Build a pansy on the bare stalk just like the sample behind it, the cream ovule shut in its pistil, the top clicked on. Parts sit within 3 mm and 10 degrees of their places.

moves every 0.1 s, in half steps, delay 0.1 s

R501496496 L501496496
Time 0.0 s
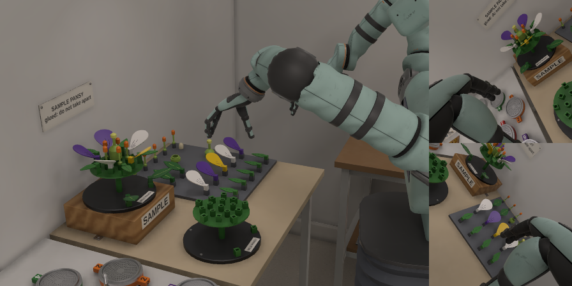C524 R569655659500600500403500523081t513490603i518589604m503590605e637557639 L506631566500600500597500478080t513510603i518411604m503411605e533571487

Rm500499500
Ri498500500m500484499
Ri496500500m500463488 L503498499
R503496499i496500500m501453468
Ri497500500m502465463
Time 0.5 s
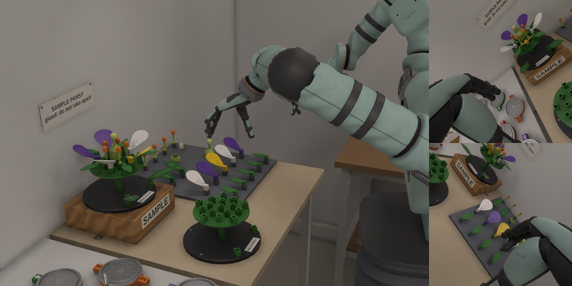C524 R569655659500600500403500523068t513490603i514589604m504552592e637557639 L506631566500600500597500478080t513510603i518411604m503411605e533571487

Rm501485473
hold
Rm500499494
hold
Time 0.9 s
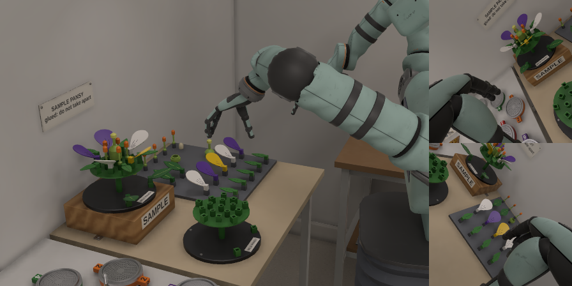C524 R569655659500600500403500522061t513489603i513589604m505537565e637557639 L506631566500600500597500478080t513510603i518411604m503411605e533571487

R503490497t500506501i500495501 L498494489503498499500
R501478496t500511501i500489501 L494488476506494496500
R499470496t500512501i500488501e505490485 L491486467509492493500
R500468494t500512500i500487500e522498493 L490486464509490493500
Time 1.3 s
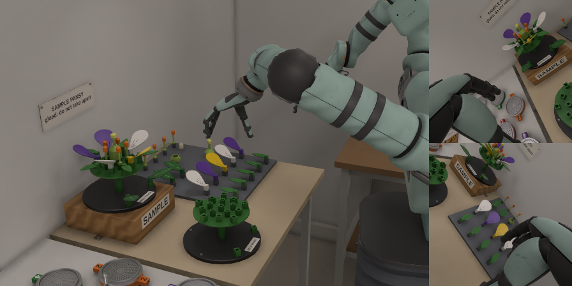C524 R568652659500600500403500522045t513499605i513578605m505536563e638555637 L505630562503600504598498481080t513510603i518411604m503411605e532571482

R503466497t500512500i500487500e533504497 L491486465507490492500
R504466501t500512500i500488500e532506499 L491484465507490492500
R504468501t500512500i500488500e527504497 L491484465509490493500
R503466499t500510500i500495500e527504497 L492486463509490493500
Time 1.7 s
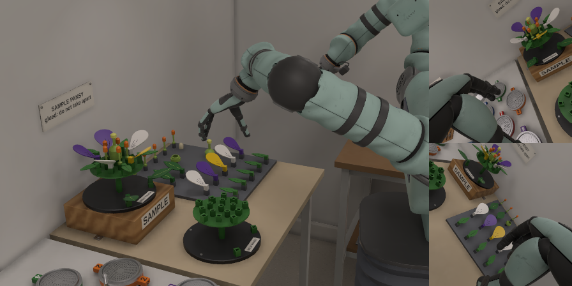C524 R569645659500600500403500523024t513513605i513563605m505536563e645555636 L503627555509599511599493489080t513510603i518411604m503411605e532571474

R501464498t500508500i500495500e527506497 L490486462510490491500
R501448498t500501499i500495499m500500499e537512497 L487480442515484488500
R501424496t501512497i502482496m500500498e552520498 L482470408523476483500
R504422495t500501500i500498500m501500500e546520497 L486466386526470480500
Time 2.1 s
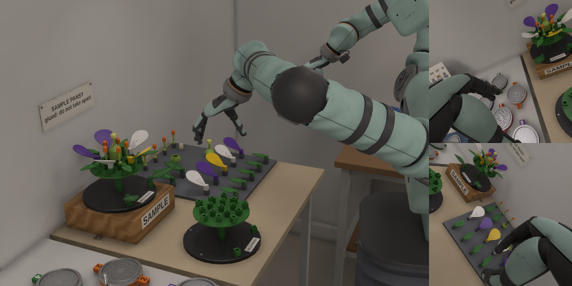C524 R568634659500600500403500523011t513521604i514554604m505536562e655558634 L499623543516596524599484500080t513510603i518411604m503411605e534573458

R504438495t501513497i501490497m500500499e528514499 L492466380528468480500
R501464496t499497501i498507502m500500501e512510502 L499468380530468481500
R500486500 L506470383530468481500
L514472386528468482500
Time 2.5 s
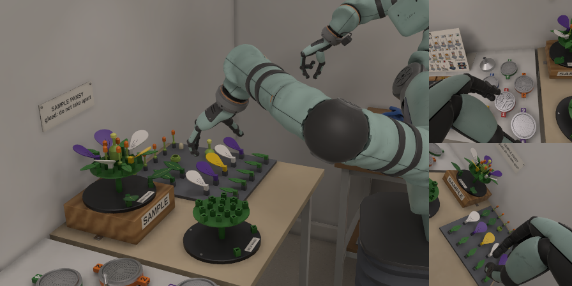C524 R569625659500600500403500523008t513525604i513554605m505536562e659561634 L499616517520584550593468518080t513510603i518411604m503411605e545578432

L522472387526468486500
L531474386527468489500
Ri500501500 L539476386527468489500
L548476392527468491500
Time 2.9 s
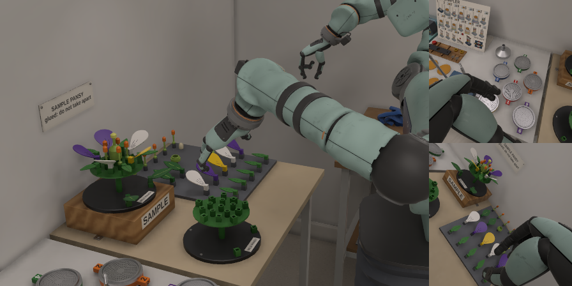C524 R569625659500600500403500522012t512522604i513557606m505536562e659561634 L504610493511569571583454532080t513510603i518411604m503411605e567583413

L556478397527466491500
L563480404524464492500
R502498501 L567482409524464494500e628536476
L562484429521470495500e608536488
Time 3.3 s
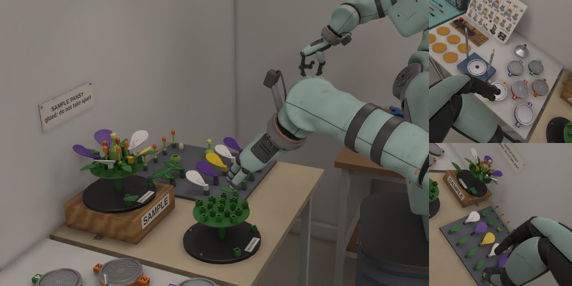C524 R569625659500600500403500522012t512522604i513557606m505536562e658561634 L517605471493553584570442543080t513510603i518411604m503411605e596590404

L549486452514478497500e578530496
L531492473507486498500
hold
L500498500
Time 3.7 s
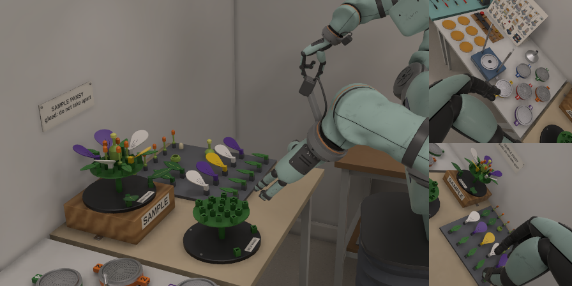C524 R569625659500600500403500522012t512522604i513557606m505536562e658560634 L524604464483547587564438546080t513510603i518411604m503411605e608594404

hold
hold
hold
R503496499 L503496499
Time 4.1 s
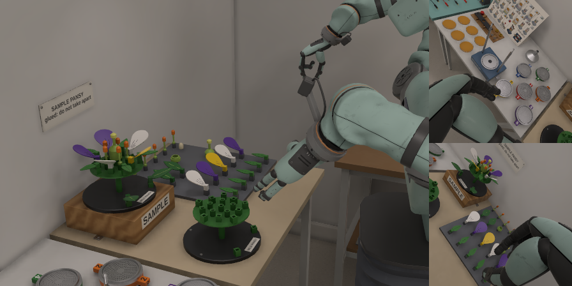C524 R569625659500600500403500522012t512522604i513557606m505536562e658560634 L524604464483547586564438546080t513510603i518411604m503411605e608594404

R504494499 L503494499
hold
hold
hold
B503497500
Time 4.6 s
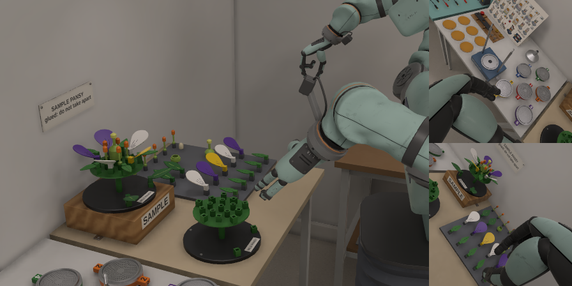C524 R569625659500600500403500523012t512522604i513557606m505536562e659560634 L524603464483547586564438546080t513510603i518411604m503411605e608594404

B511489500
B520479500
B529470501
B536464501
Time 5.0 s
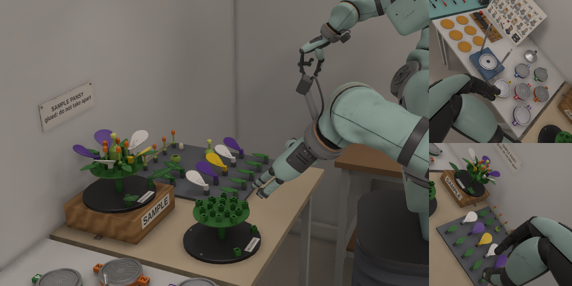C524 R564624667500600500403500522012t512522604i513557606m505536562e652561645 L519603472483547587564438546080t513510603i518411604m503411605e602594414

B540460501
B540459501
B537462501
B532467501
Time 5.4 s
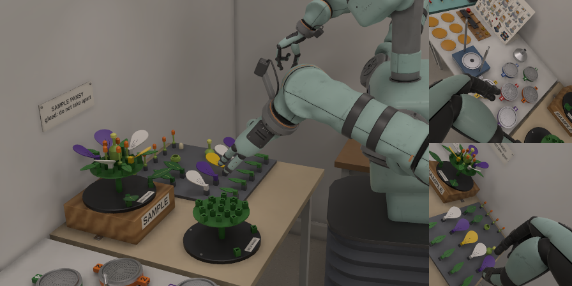C524 R550626688500600499402500522012t512522604i513557606m505536562e639560665 L505603494483548586564438547080t513510603i518411604m503411605e590594435

B525475500
B516484500
L506498489
hold
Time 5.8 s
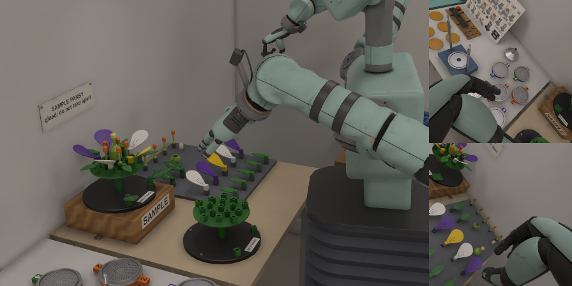C524 R543626700500600499402500522012t512522604i513557606m505536562e634560674 L499603505483548586564438547080t513510603i518411604m503411605e585595445

hold
hold
R495502507
hold
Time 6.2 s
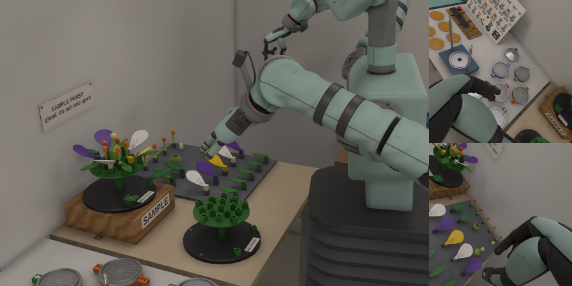C524 R544624697500600500402500522012t512522604i513557606m505536562e633560674 L500603502483547587564438546080t513510603i518411604m503411605e584594444

hold
hold
hold
hold
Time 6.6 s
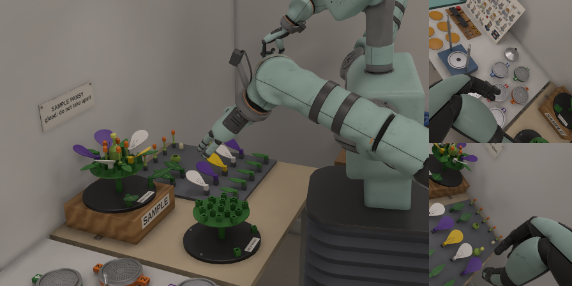C524 R543625699500600500402500522012t512522604i513557606m505536562e633560675 L499603504483548586564438546080t513510603i518411604m503411605e584594444

R501502498 L501502498
R499514502e499518502 L499514502e512492509
R499528504e501540504 L497528503e518496515
R497542501e502556507 L497540503e515508518
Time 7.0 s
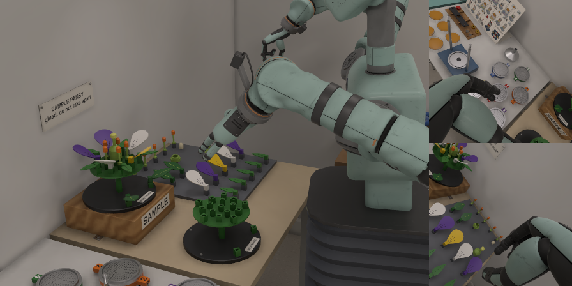C524 R544628698500600500402500522012t512522604i513557606m505536562e633564675 L499606503483548586564438546080t513510603i518411604m503411605e586593446

R497548501501500498500e504562512 L497546501501500498500e517514519
R500546500e504564512 L500546500e513520517
R501540498e507564509 L501540498500500500500e510528514
R501536498e507566509 L501536498e508530513
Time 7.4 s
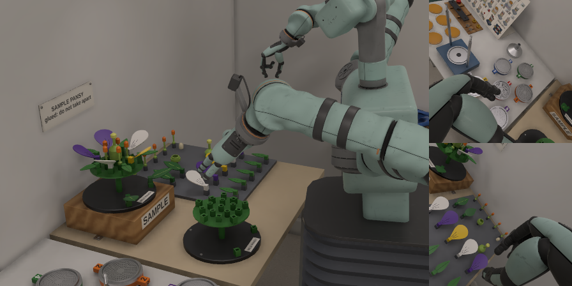C524 R543639699501600500402501522012t512522604i513557606m505536562e634578678 L499617504484548586563438546080t513510603i518411604m503411605e589598450

R502534501e509570512 L503534499e507530515
R502534501e510574512 L502534501e506534513
R500534500e508578513 L502534501e501544509
R500534500e508584513 L502534501e496560501
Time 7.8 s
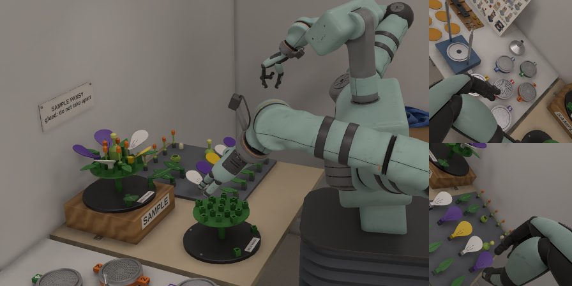C524 R543647699501600500402501522012t512522604i513557606m505536562e636595680 L499626504483548586563438546080t513510603i518411604m503411605e590606452

R503536499e508596518 L503536499e486580493
R503534499e507608522 L503534499e481592487
R503530499e503622527 L503532499e475596487
R504522499e497626526 L505524498e472594490
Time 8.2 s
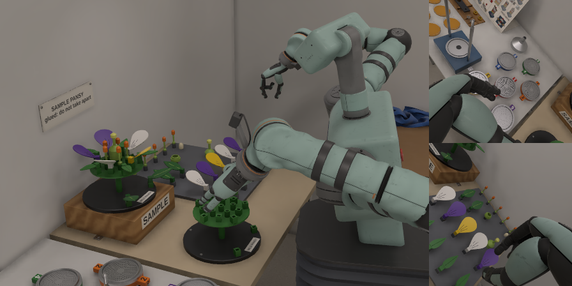C524 R543656699501600500402501522012t512522604i513557606m505536562e638619685 L499634504483548586563438546080t513510603i518411604m503411605e586626450

R504510499499500502500e493598521 L506510500499500502500e477566492
R504498499e495550513 L504498499e489528496
hold
hold
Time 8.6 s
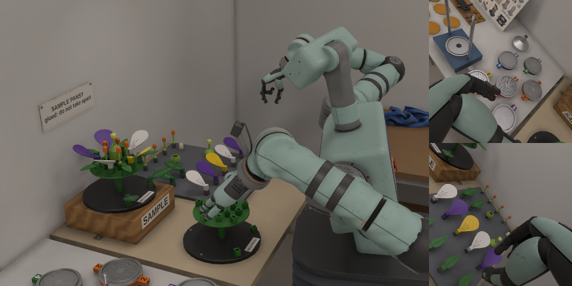C524 R544658699500600500402500522012t512522604i513557606m505536562e637633688 L499636504483548586564439547080t513510603i518411604m503411605e583634449

hold
hold
R498500499 L500500500
R496498494499496502500
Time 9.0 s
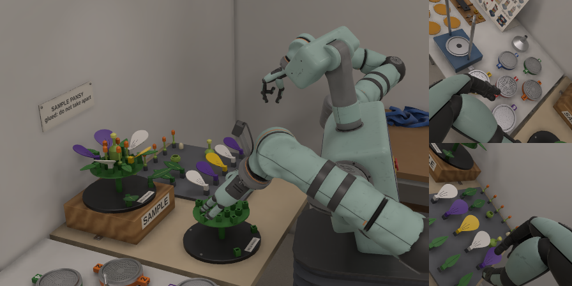C524 R544658699500600500402500522012t512522604i513557606m505536562e637632688 L499637504483548586564438547080t513510603i518411604m503411605e583634449

R488494485495490507500
R478490477491484512500e491502507
R469488469488478515500e487500512
R457482461486474521500e483504517
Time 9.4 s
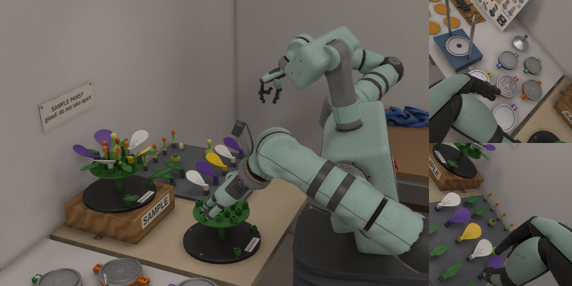C524 R539657695494600495401495513012t512522604i513557606m505536562e635633690 L500637504483548586564438547080t513510603i518411604m503411605e583634449

R451472453483470530500e479506518
R447462447479468535500e476506519
R441448445475470540500e468504523
R437436445473472545500e465506526
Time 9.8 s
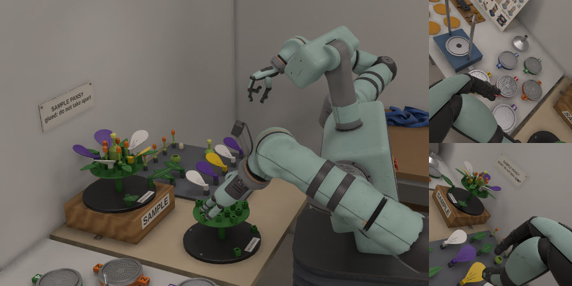C524 R527650683475594478404473492012t512522604i513557606m505536562e629634695 L499637504483548586564438547080t513510603i518411604m503411605e583634449

R435424451469478550500e463504525
R433416461466486552500e461500524
R434410476465496551500e455500524
R432408493461508548500e454496522
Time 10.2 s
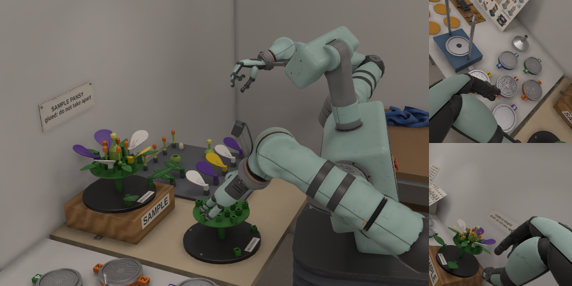C524 R511632673449572453422438490012t512522604i513557606m505536562e620633700 L499637504483548586564438547080t513510603i518411604m503411605e584634449

R430416511462520540500e450494520
R426430528464530529500e446492519
R426450541466538517500
R426476552470546502500e448484513
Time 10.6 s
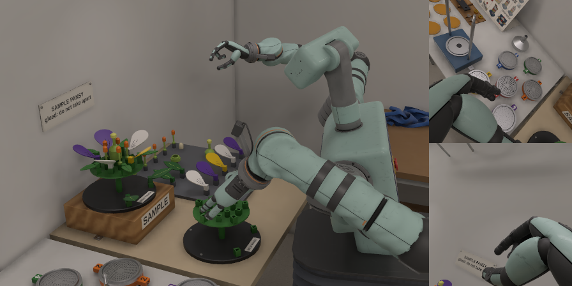C524 R494615677425542448442421521012t512522604i513557606m505536562e609631704 L499637504483548586564438547080t513510603i518411604m503411605e583635449

R431500556475548487500e448478509
R440530553480548472500e449476507
R452552544487546459500
R469568533494540447500
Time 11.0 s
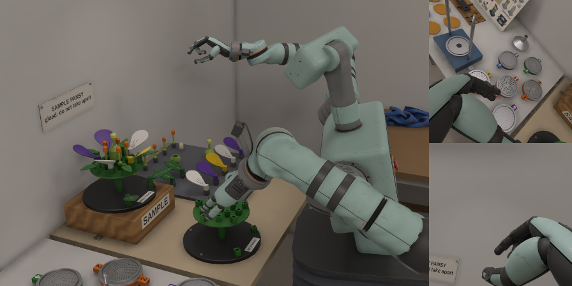C524 R478619689417546469445436553012t512522604i513557606m505536562e598625705 L499637504483548586564439547080t513510603i518411604m503411605e584634449

R486582521499532438500
R501584509501526432500e455462490
R511576498499524432500
R517556487498526435500
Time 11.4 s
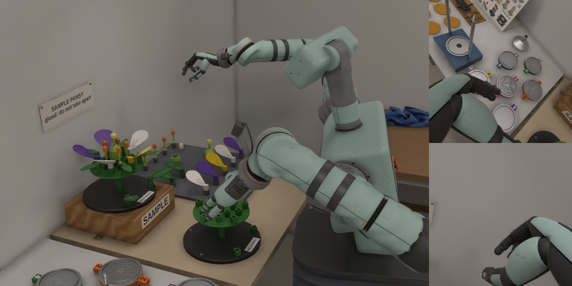C524 R476638694442580485435466568012t512522604i513557606m505536562e588618704 L499637504483548586564438547080t513510603i518411604m503411605e584634449

R514536479498530442500
R511520474498530453500e431450469
R510512472502528460500e434462470
R510508472504526465500e437470469
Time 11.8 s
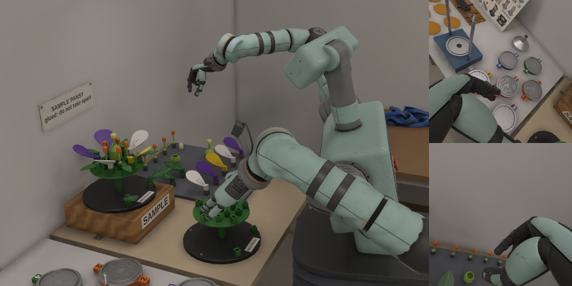C524 R480647689476597491443493582012t512522604i513557606m505536562e574607698 L499637504483548586564438547080t513510603i518411604m503411605e584634449

R510504472506522472500e445474470
R509500476506516477500e456480474
R507498479506510483500e465486479
R507500486505506487500e474492484
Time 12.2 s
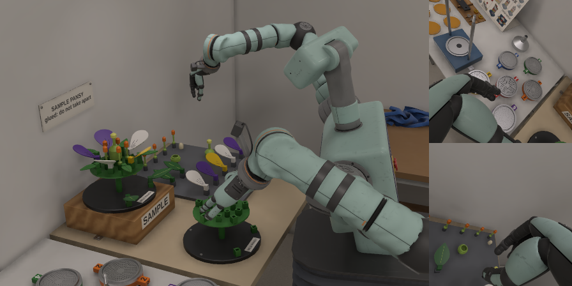C524 R482648683495600498455500589012t512522604i513557606m505536562e564603692 L499637503483548586564438547080t513510603i518411604m503411605e584634449

R505498491503504492500e483496489
hold
hold
R502494501500502500500
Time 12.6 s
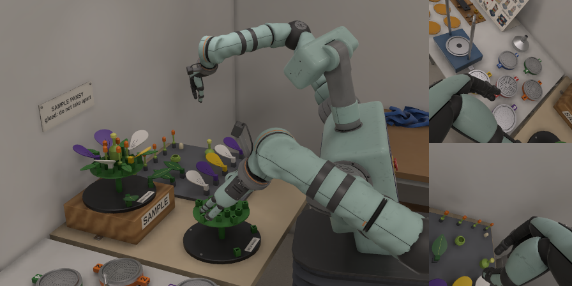C524 R483648682500600500458500591012t512522604i513557606m505536562e562602691 L499637503483548586564438547080t513510603i518411604m503411605e584634449

R497480503501510498500
R489470507501520496500
R477482511503538492500
R465504515504554489500
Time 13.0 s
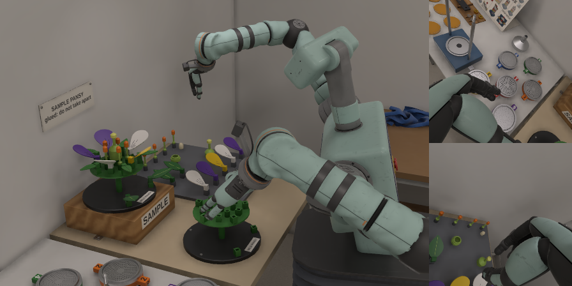C524 R481645683502600500469501595012t512522604i513557606m505536562e556599685 L499637504483548586564439547080t513510603i518411604m503411605e584634449

R459536519502560488500
R461566520502562488500
R467588520502554490500
R475600516500542494500e423574477
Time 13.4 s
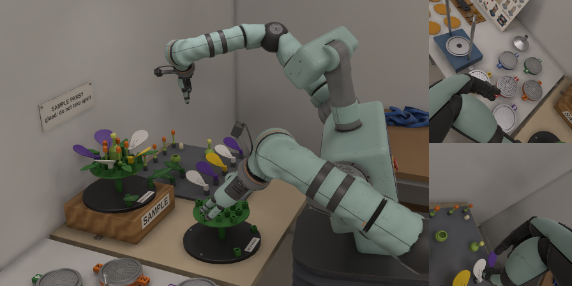C524 R472655687512599498514500599012t512522604i513557606m505536562e536604671 L499637503483548586563438547080t513510603i518411604m503411605e584634449

R483606513499532496500e440580489
R488608509499524497500e451574489
R492606505499518497500e462576493
R494606504499512497500e470582500
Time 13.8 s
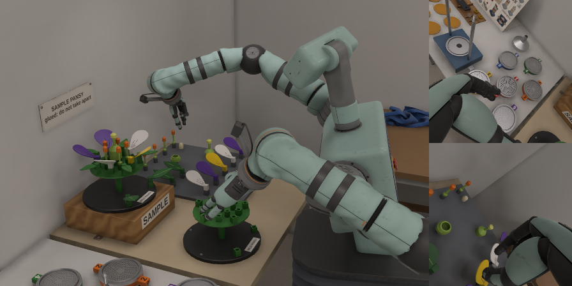C524 R468680689516599494537500593012t512522604i513557606m505536562e525621669 L499637504483548586564438547080t513510603i518411604m503411605e584635449

R496604505500508500500e474580501
R501596504
R502576501499502502500
R502548501
